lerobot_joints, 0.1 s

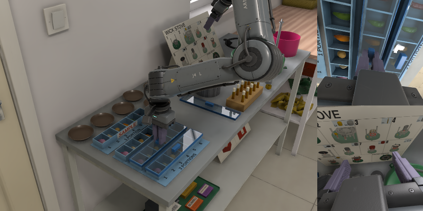R joints 5 64 -40 133 -52 -64 109, 349 -276 254, 48 -7 -87, 8 -99 12, 94. L joints -37 22 11 102 -49 -57 -42, 173 370 44, 0 0 -100, -100 1 0, 12. Torso joints 628. Base. Camera -356 1075 739, 51 -67 -53, -80 -60 0
{"right_j1.pos": 5.2, "right_j2.pos": 63.6, "right_j3.pos": -39.9, "right_j4.pos": 133.2, "right_j5.pos": -52.4, "right_j6.pos": -63.9, "right_j7.pos": 109.0, "right_grip.pos": 100, "left_j1.pos": -36.5, "left_j2.pos": 21.8, "left_j3.pos": 11.3, "left_j4.pos": 102.2, "left_j5.pos": -49.5, "left_j6.pos": -57.2, "left_j7.pos": -42.3, "left_grip.pos": 12, "t1.pos": 628.0, "forward.pos": 0.0, "left.pos": 0.0, "turn_left.pos": 0.0}

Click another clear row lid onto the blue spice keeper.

{"right_j1.pos": 5.4, "right_j2.pos": 63.6, "right_j3.pos": -39.6, "right_j4.pos": 133.4, "right_j5.pos": -53.3, "right_j6.pos": -63.8, "right_j7.pos": 109.8, "right_grip.pos": 100, "left_j1.pos": -36.5, "left_j2.pos": 22.0, "left_j3.pos": 11.2, "left_j4.pos": 102.1, "left_j5.pos": -49.5, "left_j6.pos": -57.1, "left_j7.pos": -42.3, "left_grip.pos": 23, "t1.pos": 627.0, "forward.pos": -0.1, "left.pos": -0.1, "turn_left.pos": 0.0}
